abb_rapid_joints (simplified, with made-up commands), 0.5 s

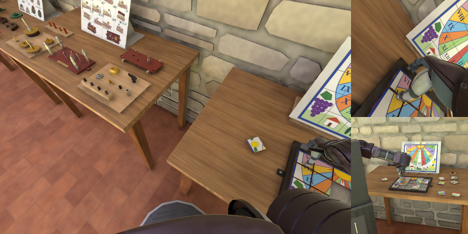R joints 118 128 -134 117 35 -62 50, 230 -523 888, -15 -4 -99, 71 -70 -8, 64, tips 13 1 105, 20 77 106, 5 78 105, -8 34 54, -17 32 48. Torso joints 723. Base. Camera 119 -17 1433, 55 -11 -83, -19 -98 0
MoveAbsJ [118.5,128.2,-134.4,116.5,34.7,-61.8,49.8], v10, fine, tool0;
g_MoveTo 63.8;
Set_thumb [12.7,1.1,104.6];
Set_index [19.6,77.3,105.6];
Set_middle [5.4,77.8,105.1];
Set_ring [-7.9,33.7,53.7];
Set_little [-17.5,32.4,48.3];
Set_torso [722.9];
Set_base [0.0,0.0,0.0];

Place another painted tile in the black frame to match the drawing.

MoveAbsJ [113.9,129.9,-129.6,117.8,41.1,-53.5,41.2], v40, fine, tool0;
g_MoveTo 75.3;
Set_thumb [12.7,-4.9,104.6];
Set_index [19.6,83.4,105.6];
Set_middle [5.4,82.8,105.1];
Set_ring [-8.0,33.8,54.4];
Set_little [-17.6,32.7,49.6];
Set_base [-0.1,0.2,0.0];
